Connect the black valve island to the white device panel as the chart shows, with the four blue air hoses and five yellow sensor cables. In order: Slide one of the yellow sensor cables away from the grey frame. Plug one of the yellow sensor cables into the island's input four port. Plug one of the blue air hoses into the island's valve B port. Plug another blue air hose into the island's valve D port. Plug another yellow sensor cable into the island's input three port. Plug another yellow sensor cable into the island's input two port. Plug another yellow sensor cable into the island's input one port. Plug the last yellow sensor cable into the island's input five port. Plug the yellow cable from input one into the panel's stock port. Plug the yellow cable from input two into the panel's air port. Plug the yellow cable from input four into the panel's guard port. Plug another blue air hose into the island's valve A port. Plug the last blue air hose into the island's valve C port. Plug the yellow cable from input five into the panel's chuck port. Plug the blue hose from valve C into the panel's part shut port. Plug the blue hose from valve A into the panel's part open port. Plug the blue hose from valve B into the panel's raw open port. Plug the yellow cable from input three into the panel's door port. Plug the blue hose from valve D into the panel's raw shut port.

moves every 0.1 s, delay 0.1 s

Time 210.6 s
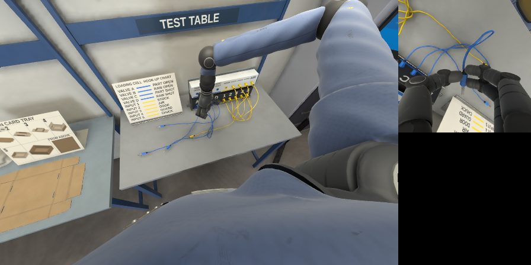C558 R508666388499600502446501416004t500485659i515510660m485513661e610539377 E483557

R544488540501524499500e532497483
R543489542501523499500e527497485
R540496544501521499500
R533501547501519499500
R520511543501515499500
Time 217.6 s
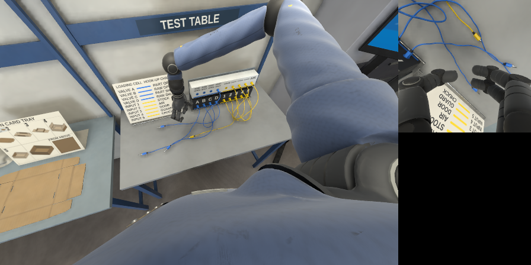C558 R471672390501600502455502411027t500475658i515524660m485524660e567540389 E483557

R455517461500480501500e455513502
R455516461500481501500e453512500
R454514461499481501500e452512498
R454512461499482501500e452513496
R453511460499483501500e451514494
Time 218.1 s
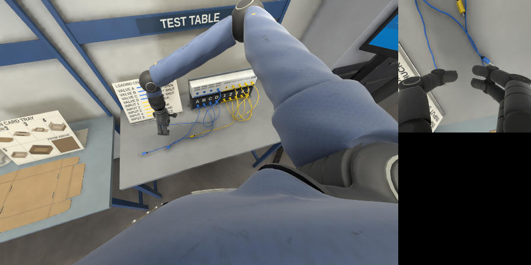C558 R446680369499600501492501400027t500475658i515524660m485524660e540545389 E483557

R453509460500484501500e449512492
R453510460500486501500
R455511461500487501500
R462512467500490501500e456511486
R470512474500493501500
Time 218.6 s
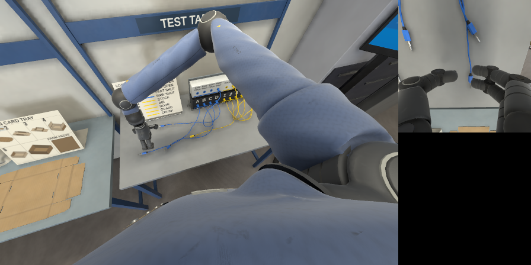C558 R418687346498600500523500403027t500475658i515524660m485524660e512552384 E483557

R479512482500496501500
R486511487500498500500
R492505493
R497502496
hold
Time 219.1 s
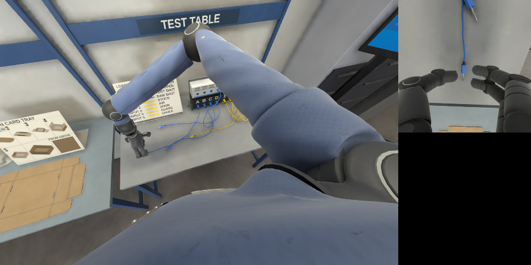C558 R410694339498600499528500404027t500475658i515524660m485524660e499558379 E483557

hold
hold
R499504500
R498509500
R498514499500500499500
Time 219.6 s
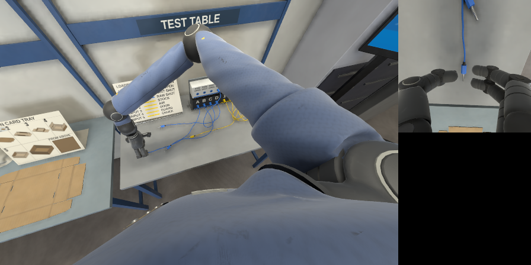C558 R410696339498600499528500404027t500475658i515524660m485524660e499559379 E483557

R498518499501500498500
R498521499
R498521499
R499518499500501500500
R500514499
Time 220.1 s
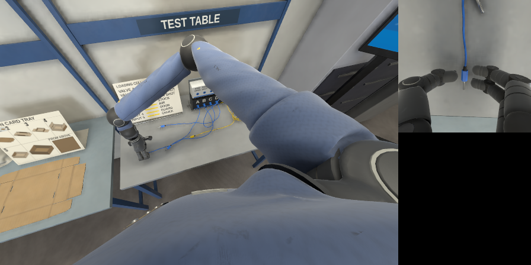C558 R409705339500600500528500404027t500475658i515524660m485524660e496566377 E483557

R500508499
R500504499
hold
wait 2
Rt500506500i500495500m500495500
R499500499500499500500
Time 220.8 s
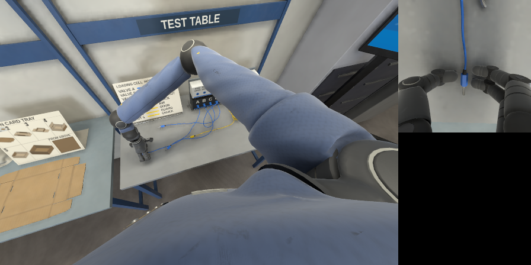C558 R409710339500600500527500404027t500475658i515524660m485524660e495570376 E483557

R499500499500499501500i500495500m500495500
R499499499500499501500t500503500i500495500m500495500
Rt500502500i500495500m500495500
R500499499t500503500i500495500m500495500
Rt500503500i500495500m500495500
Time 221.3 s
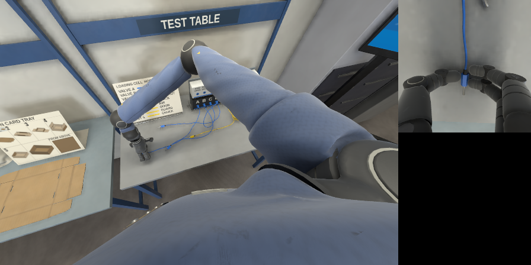C558 R409710339499600500529500404013t500481659i515516660m485517660e496570376 E483557

Rt500504500i500495500m500495500
Rt500504500i500495500m500495500
Rt500499500i500495500m500500499
Rt500505497i500496498m500495497
R499499499500500501500t500514491i500490493m500488493
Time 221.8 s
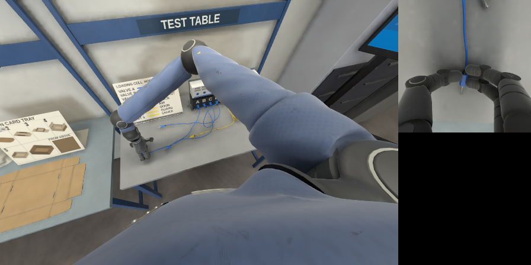C558 R409710340499600500528500404005t500484659i515510661m485513661e496570376 E483557

Rt500513493i500491494m500489495e500497501
R500495499
R501489498t500513492m500488494
R503480497t500514492i500490494m500487494
R508475493500499499500m500487493
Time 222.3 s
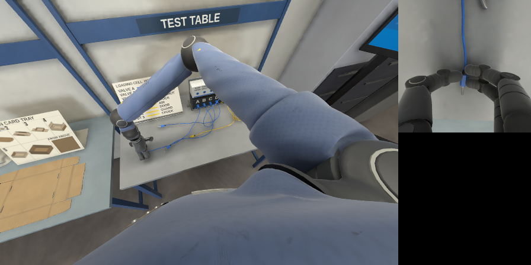C558 R409707339497600500528500404004t500484659i515509660m485513661e496566377 E483557

R518471488500497499500
R527469483500496500500t500515490i500488493m500486492
R534468480500495500500
R538469480500494499500
R540470480499493499500t500517490i500487492m500484492e523476508
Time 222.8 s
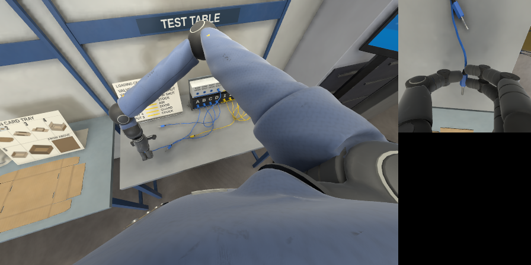C558 R419694334497600500533501406004t500485659i515509660m485513661e505556381 E483557

R540469482499493499500
R537465487499493499500t500517488m500484491
R534461493499494498500t500518488i500486491m500483490
R528457503500494498500
R522455511500494499500e532461503
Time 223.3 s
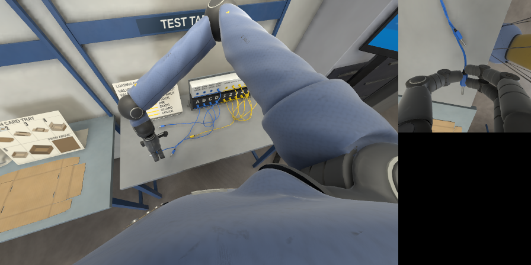C558 R441674325497600500546501411003t500485659i515509661m485513661e519541386 E483557

R516456515499495499500t500519487i500485490m500482490e532462501
R513460515499496499500
R510467513t500520486i500484490m500481489
R507475510500499499500
R503486505
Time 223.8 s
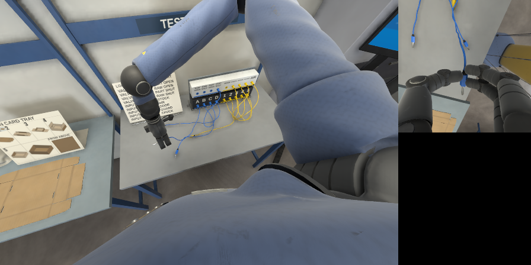C558 R450653332497600499553501415003t500485659i515509661m485512661e535522387 E483557

R500495501t500522485i500483489m500480488
R499499499500500499500
Rt500522484i500482488m500479488
hold
Rt500523483i500481487m500478487
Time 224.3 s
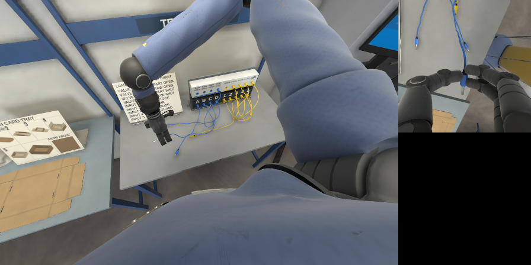C558 R452648335498600499553500415003t500485660i515509661m485513661e537519386 E483557

hold
hold
hold
hold
hold
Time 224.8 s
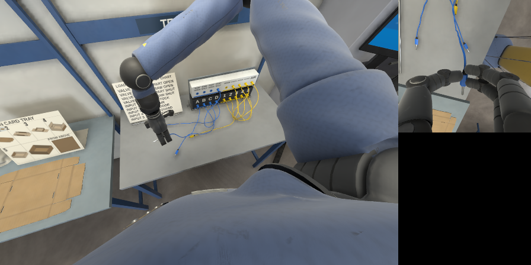C558 R452648335498600499553500415003t500485660i515509661m485512661e537519386 E483557

hold
R505497498
R512495498
R522491498
R532488498e535490500
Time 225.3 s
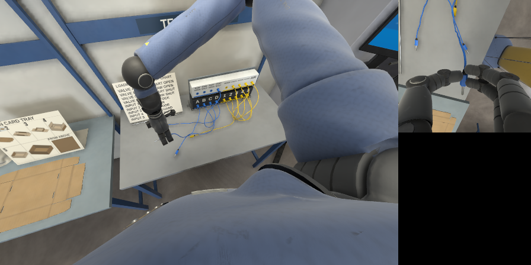C558 R454647335498600499553500415003t500485660i515509661m485512661e540519386 E483557

R544484499e548487498
R553482499e559487496
R559481502e571489493
R561483506e579492489
R559487511499501499500e580496484
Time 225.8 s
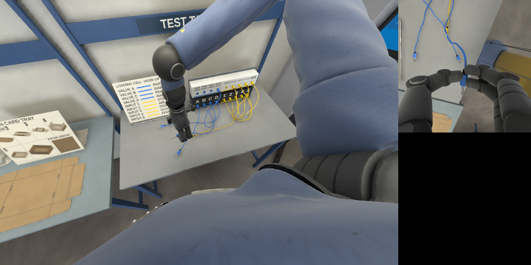C558 R480639335497600500553501415003t500485660i515509661m485512661e567512385 E483557

R556490514500502499500e578499480
R553492518500507499500e577503476
R552494521501514499500e576507472
R551497525502520499500e574511469
R550499529502524499500e571514466
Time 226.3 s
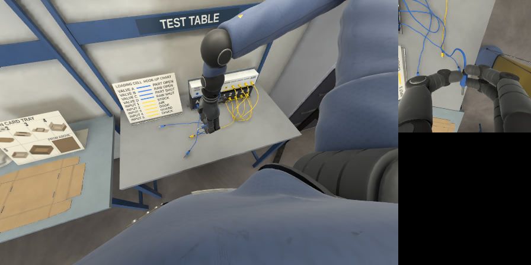C558 R511635345497600500543501410003t500485660i515509661m485512661e609512373 E483557

R547502534502527499500e561515466
R540505539503529499500e549515471
R532509544503530499500e533516479
R525511547503531498500e521513488
R519514549504531498500e509512496
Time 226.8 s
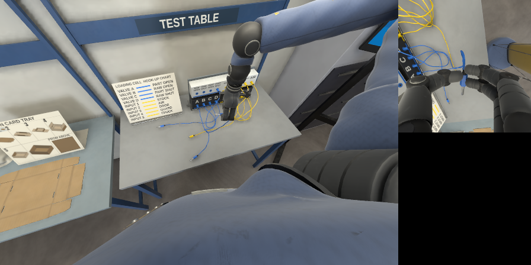C558 R534637365498600504494504400003t500485660i515509661m485512661e637519357 E483557

R514515551504531498500e502511502
R508517551504531498500e490509510
R501518552504531498500e480507517
R491520551503530497500e469508525
R480520550503529497500e457508531
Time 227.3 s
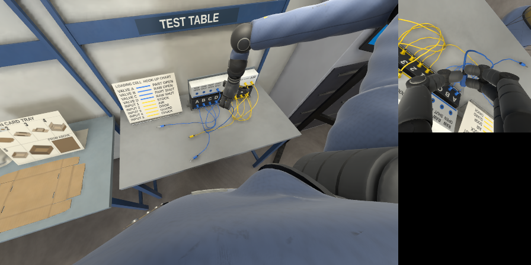C558 R542646393504600508440509421003t500485660i515509661m485512661e634524360 E483557

R473523549503528498500e454511531
R472526548503526498500e451515530
R476527543503521498500e454517526
R481526535502516499500
R487522526502510499500
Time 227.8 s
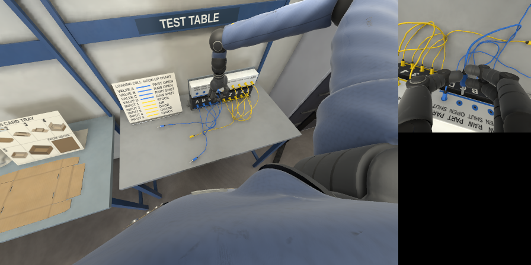C558 R531660418513599506410514459003t500485660i515509661m485512661e610529376 E483557

R492517519502505499500
R494510512502502500500
R496504505
R497501501
hold
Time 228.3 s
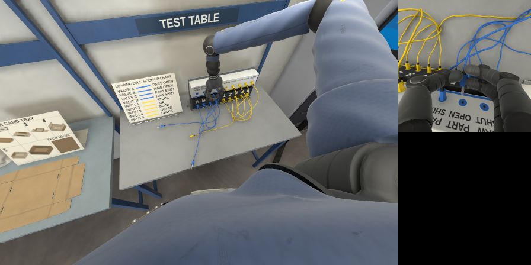C558 R527669428514599505406515468003t500485660i515509661m485512661e601535380 E483557

hold
hold
R498498501501500500500
R496498504
R495498506501500501500
